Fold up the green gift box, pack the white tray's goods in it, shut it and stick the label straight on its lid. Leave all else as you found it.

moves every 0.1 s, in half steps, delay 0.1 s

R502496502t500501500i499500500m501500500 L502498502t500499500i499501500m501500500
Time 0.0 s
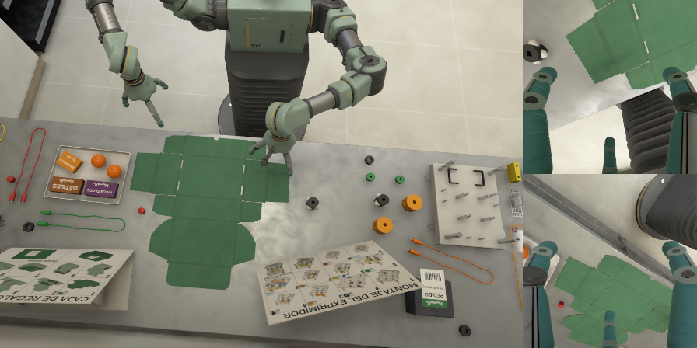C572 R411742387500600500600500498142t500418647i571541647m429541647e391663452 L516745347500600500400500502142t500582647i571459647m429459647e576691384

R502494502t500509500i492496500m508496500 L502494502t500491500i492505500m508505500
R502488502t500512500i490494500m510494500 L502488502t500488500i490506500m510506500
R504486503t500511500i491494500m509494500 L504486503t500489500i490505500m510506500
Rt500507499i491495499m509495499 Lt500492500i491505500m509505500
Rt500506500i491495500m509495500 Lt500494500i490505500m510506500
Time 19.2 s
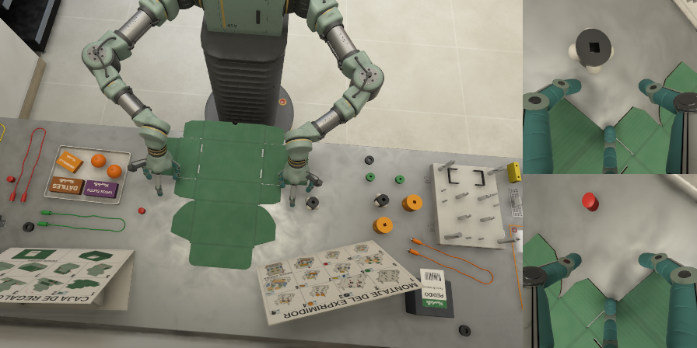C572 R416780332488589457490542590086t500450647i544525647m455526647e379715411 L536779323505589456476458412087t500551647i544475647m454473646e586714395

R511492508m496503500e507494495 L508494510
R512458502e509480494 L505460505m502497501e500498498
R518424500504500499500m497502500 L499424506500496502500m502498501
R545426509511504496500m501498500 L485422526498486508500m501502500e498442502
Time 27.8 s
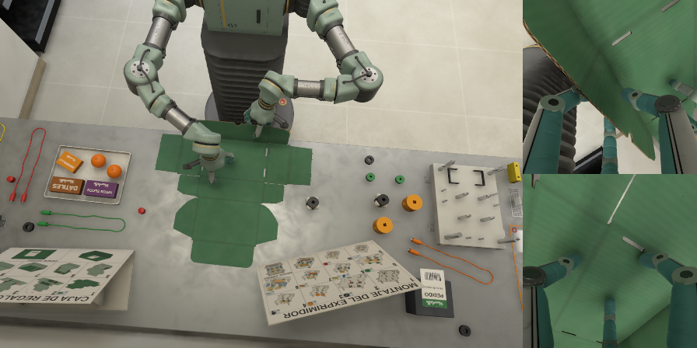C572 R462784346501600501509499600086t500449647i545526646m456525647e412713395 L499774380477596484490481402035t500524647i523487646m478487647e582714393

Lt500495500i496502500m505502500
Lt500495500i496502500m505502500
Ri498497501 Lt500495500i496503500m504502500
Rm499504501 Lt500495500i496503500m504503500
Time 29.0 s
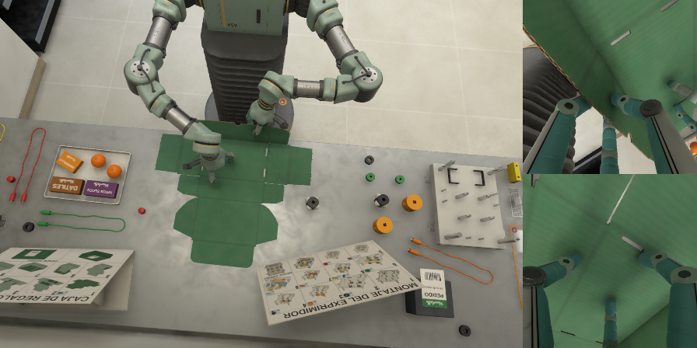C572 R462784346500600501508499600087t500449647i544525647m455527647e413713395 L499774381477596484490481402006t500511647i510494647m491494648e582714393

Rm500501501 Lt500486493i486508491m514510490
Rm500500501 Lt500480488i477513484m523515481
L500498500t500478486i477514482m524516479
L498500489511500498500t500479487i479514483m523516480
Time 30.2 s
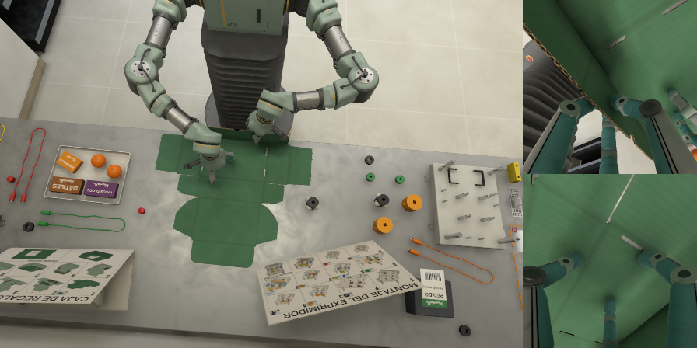C572 R462784347500600501508499600086t500449647i544525647m455526647e413713395 L498773375479598502490500400000t500508646i506495644m495495645e578713391

R498514502t500502500i497499500m503498500
R498498502t500504500i494498500m505497500
R497474504t500510499i487494499m512493499
R491432502t500515498i481490497m519489497e493448505 L500510500
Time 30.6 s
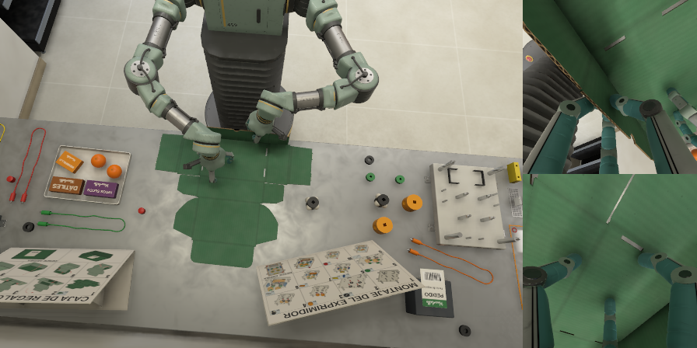C572 R462783347500600501508499600076t500453646i539523646m460523646e412712395 L498773375479598502490500400000t500508646i506495644m495495645e578713391

R485392505t500517497i480489495m520488495
R477380516t500518496i481489494m520488494
R472392529t500494502i510505503m491505503
R467428553t500488503 Li481516484m521517482
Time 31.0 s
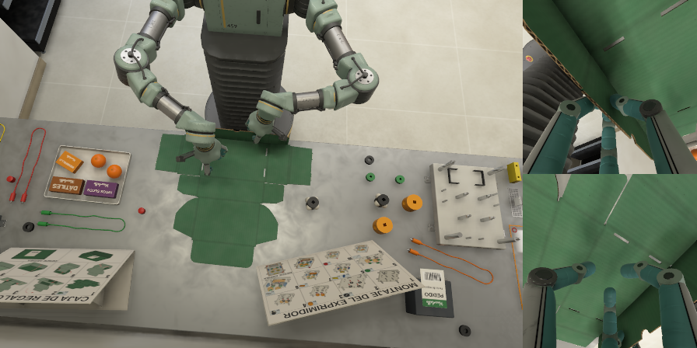C572 R459764349500600500508500600036t500470644i521512642m479512643e407698398 L498773375479598502490500400000t500508646i506495644m495495645e578713391

R477464546
Ri506504501
hold
hold
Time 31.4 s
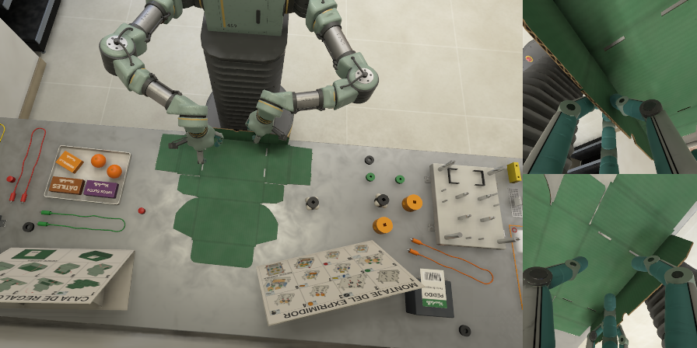C572 R456759355500600500508500600067t500458646i536521647m464521647e402695400 L498773375479598502490500400000t500508646i506495644m495495645e579713391

R500498502 L500498500500500500500
hold
hold
hold
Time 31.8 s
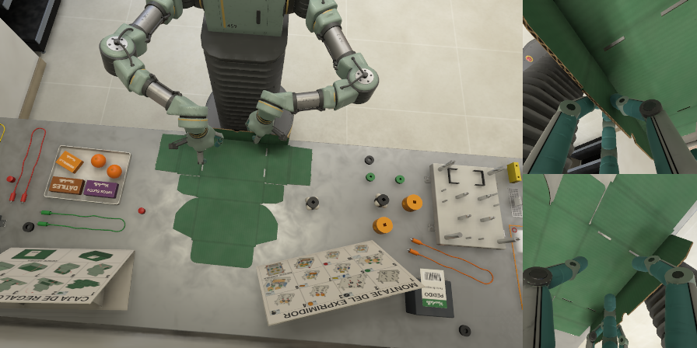C572 R456759355500600500508500600067t500458646i536521647m464521647e402694400 L498773375479598502490500400000t500508646i506495644m495495645e578713391

Lt499479487i482516485m520518483
hold
R493496517 L501506504
R484496538 L501512504
R470496571498502500500
R460498598 L502512502500500498500
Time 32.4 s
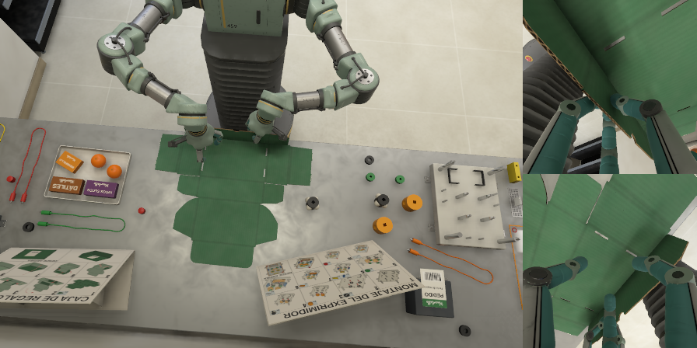C572 R454759359500600500508500600067t500458646i536521647m464521647e397693403 L498773375478598502490500400000t500508646i506496644m495496646e579713391

R453498615500502500500
R452498621
R452500621
R454500621502502500500
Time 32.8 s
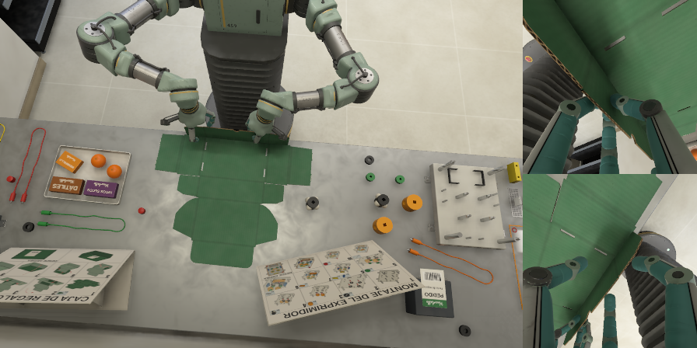C572 R446759379500600499509501600067t500458646i536521647m464521647e382691413 L498773375479598501490499400000t500508646i506496644m495496646e579713391

R458514608 Lt499478486
R467532587
R479560547
R491576506
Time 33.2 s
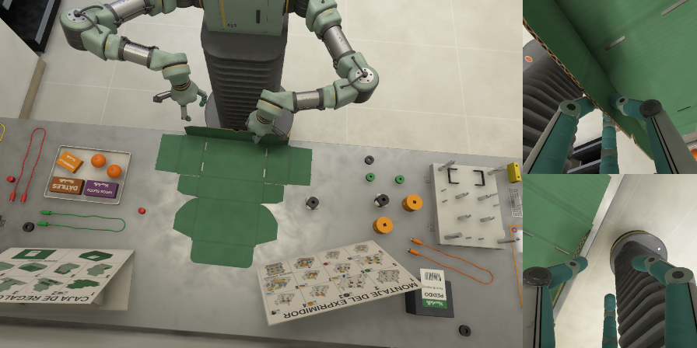C572 R439763398500600499510501599067t500458646i536521647m464521647e372693420 L498773375479598501490499400000t500508646i506496644m495496646e579713391

R501562464
R507530434 Lt499478486i483516486m519518483
R520504420498500498500
R534494419499500496500
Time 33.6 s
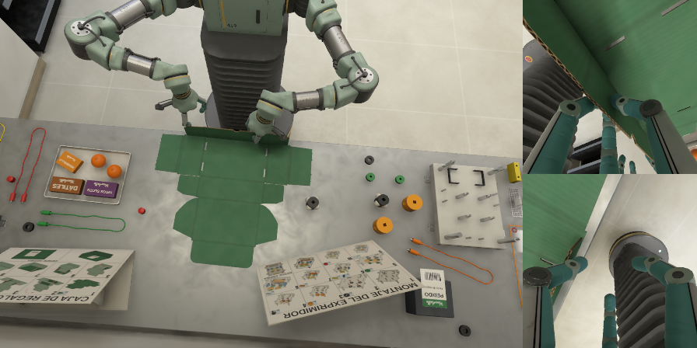C572 R438773391500600500510500599067t500459646i536521647m464521647e375700416 L498773375479598501490499400000t500508646i506496644m495496646e579713391

R552494431498500489500
R565494441497500483500t500501500i499499500m501499500
R569496461496500479500t500503500i496497499m505497499
R569498481496500477500t500507499i491494498m510494498
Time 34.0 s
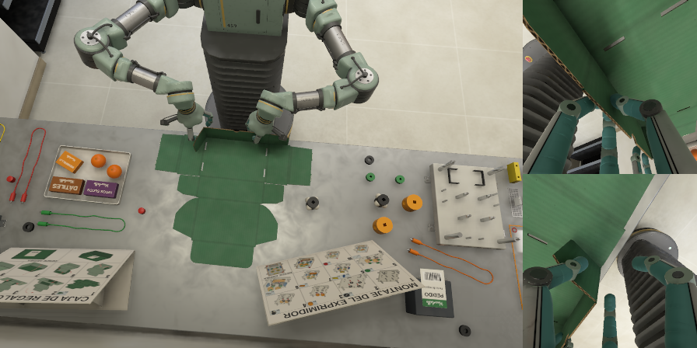C572 R448772378508600499510500599066t500460646i536521647m464521647e382703410 L498773375479598501490499400000t500508646i506496644m495496646e579713391

R556498495498500481500t500513497i483490495m517490495e517514487 Lt499478485i484516486
R538498501498500487500t500515496i482490494m518489494e507508493
R526498503500500492500i487493496m512492496 Lt499478485
R522496502499500494500t500504499i496497499m503497499 Lt499477486i484516487
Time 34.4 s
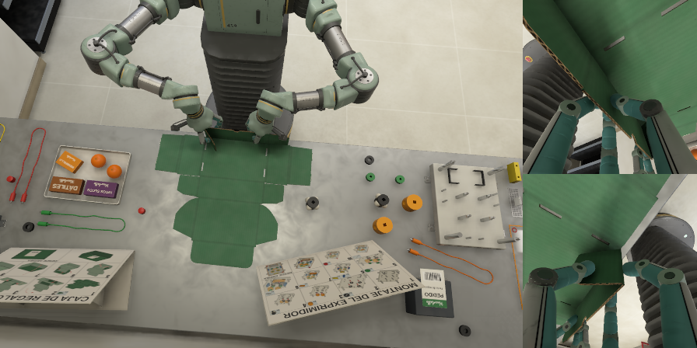C572 R457772377518598498510500599032t500473644i520512642m482512643e384705408 L498773375479598501490499400000t500509646i506496644m495496645e579713391

R518498503499500496500t500503501i500499502m499499502 Lt500479488i479513484m523514481
R516498503m497500503
R513500505m499499501
R511500504t500502500i498499500m502498500
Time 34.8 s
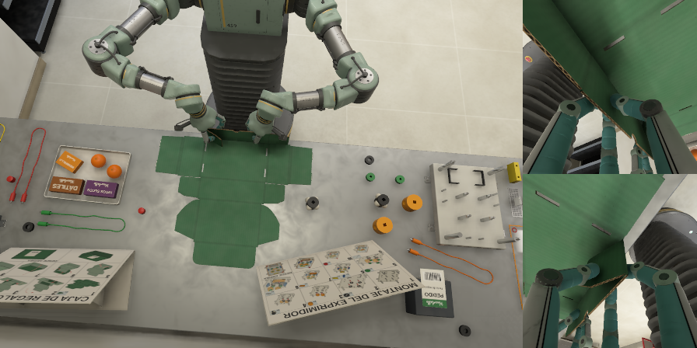C572 R460772377521598497510501599028t500476644i518510643m483511644e385706407 L498773375479598501490499400000t500508646i506495644m495495645e579713391

R509498504i499500500m501498500
R509498504t500500501i501501501m499500501
R509498504t500502500i498499500m501498500
R509500506t500503499i497498499m502498499
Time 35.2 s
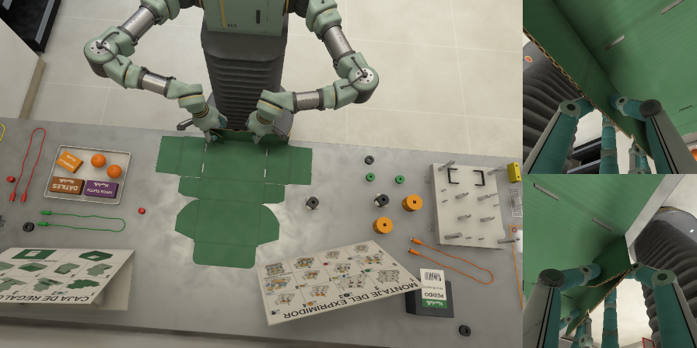C572 R462772377521598497510501599026t500477645i518510644m483510644e386705406 L498773375479598501490499400000t500508646i506495644m495495645e579713391

R507500505t500505498i494497498m505497497
R507500505i496498498
R507498505t500506498i495497498m505497498
Rt500505499
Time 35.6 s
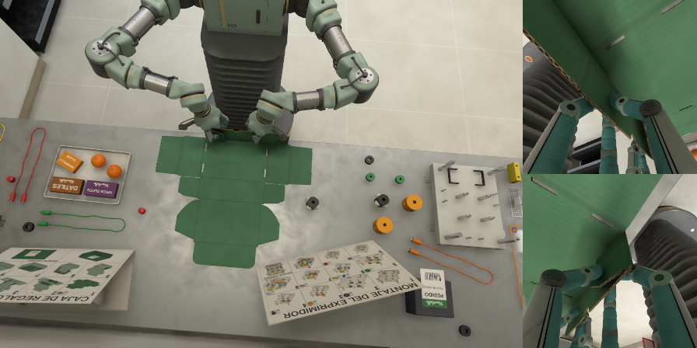C572 R463772378520598497510501599017t500481644i513508642m488507642e387705406 L498773375479598501490499400000t500508646i506495644m495495645e579713391

R504498503m503498500
Rt500504499i498499500
R502496500t500498501i504502503m496502502
R502492498t500482503i519511505m481511505
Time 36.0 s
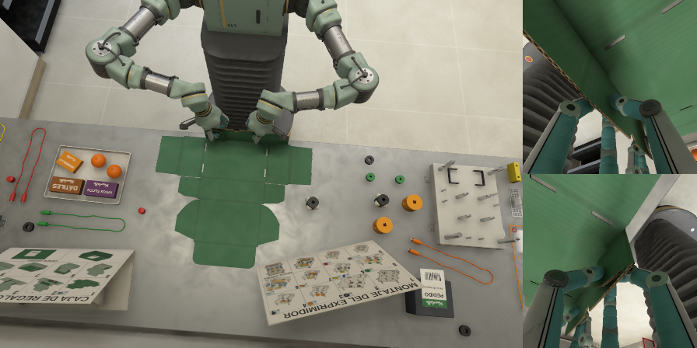C572 R464772378520598497510501599013t500482644i511506642m490507642e387705406 L498773375479598502490499400000t500508646i506495644m495495646e579713391

R501488494t500474503i531518505m470517505
R500484492t500471501i529516502m471516502
R492458490t500477499i518510500
R483428491
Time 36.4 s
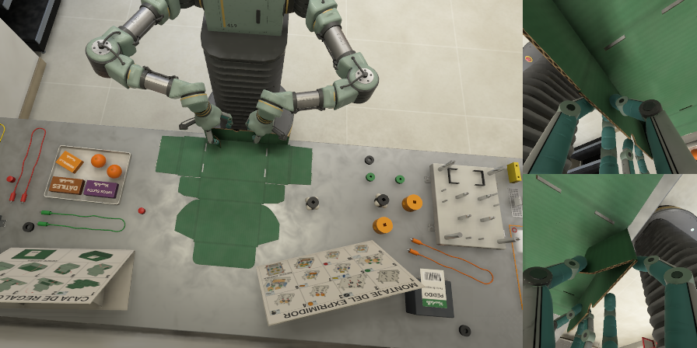C572 R464769377520598498510500599081t500450647i541524647m459523647e387703406 L498773375479598502490499400000t500508646i505495644m495495646e579713391

R483428495t500498500i503502500m497502500
Rt500503500
R498488502
Rt500502500
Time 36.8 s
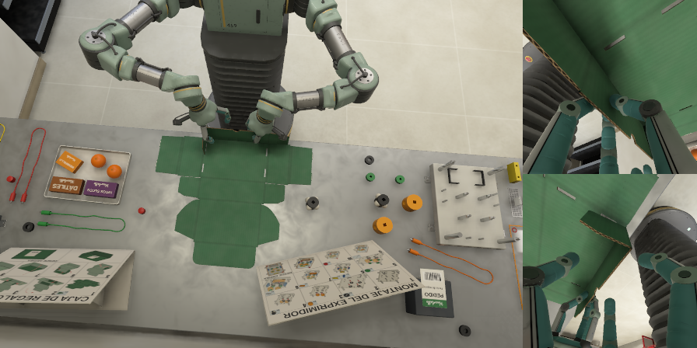C572 R461760376521598497510501599087t500448646i544525647m456525647e386698408 L498773375479598501490499400000t500508646i505495644m495495646e579713391

R500498500
hold
hold
hold
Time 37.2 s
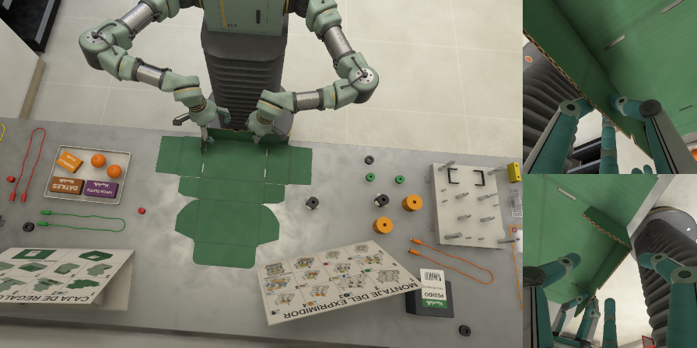C572 R461760376520598497510501599086t500449646i544525647m456525647e386698408 L498773375479598501490499400000t500508646i505495644m495495646e579713391

R498500500
hold
hold
hold
R470496464495486493500
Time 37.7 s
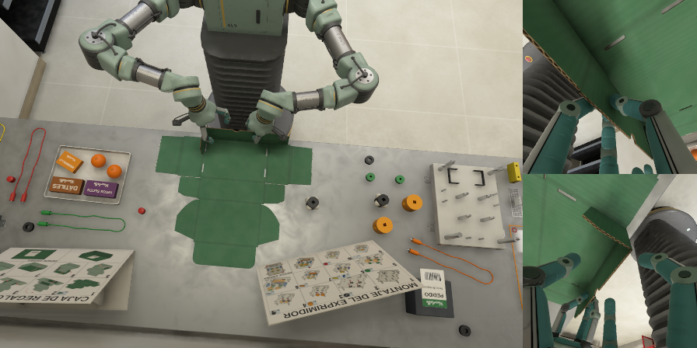C572 R461760376520598497510501599086t500449646i544525647m456525647e386698408 L498773375479598502490499400000t500508646i505495644m495495646e579713391

R441494429491474486500 L502510502
R419494405487466483500 L502504502i479514483
R418498400485464483500 L502494500
R427506396485464483500 L502482498
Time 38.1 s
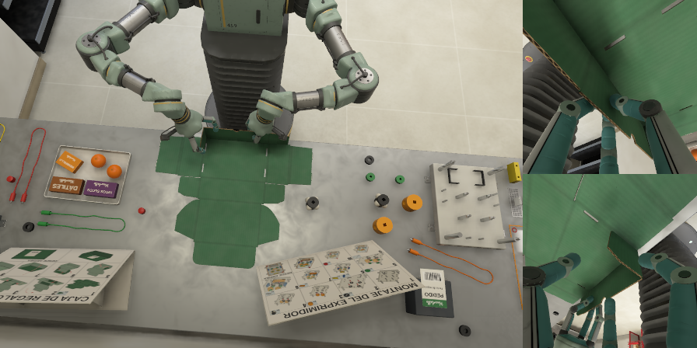C572 R449760361530595496492507599086t500449646i544525647m456525647e379706411 L498773375479598502490500400000t500508646i506495644m495495646e579713391

R435516394485466483500 L501466496
R445524394485466483500 L501450496
R451530397485468485500 L499440494
R460540411486472487500 L500434492
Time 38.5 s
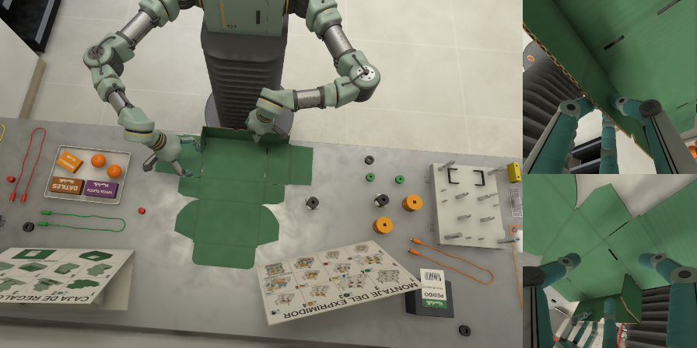C572 R438764340542591496472517594086t500449646i544525647m456525647e384716407 L498766373479598502490500400000t500508646i506495644m495495646e578708391

R470548427488476489500 L500434492
R486560457 L501450494
R500564482 L500472498
R517548497498498500500
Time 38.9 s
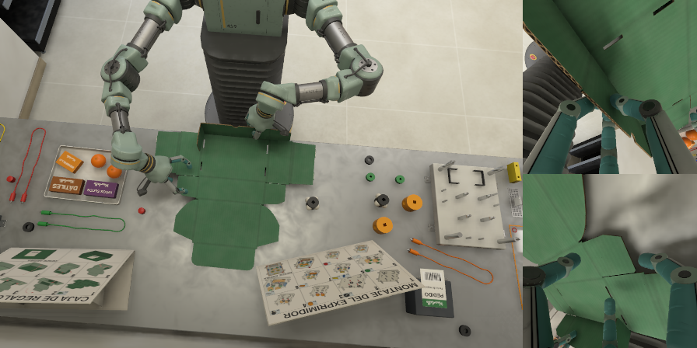C572 R434774330547588496463523590086t500449646i544525647m456525647e393724403 L498757372479598502490500400000t500508646i506495644m495495646e577702392

R531524500
R539504499
R541498500 L502500502
R530494502 L503524507
